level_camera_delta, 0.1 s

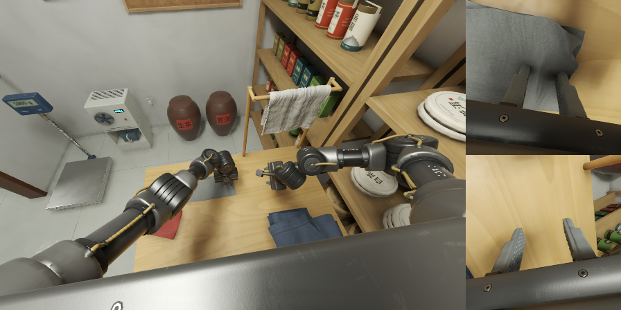R 159 686 376, -17 87 47, -13 -49 86, 51. L -32 809 396, 1 100 0, 99 -1 15, 35. Base. Head -9 54. Camera 1624, 0 81 58, 100 0 0

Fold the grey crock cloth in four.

R500500501 L499503499500500501494 E499500
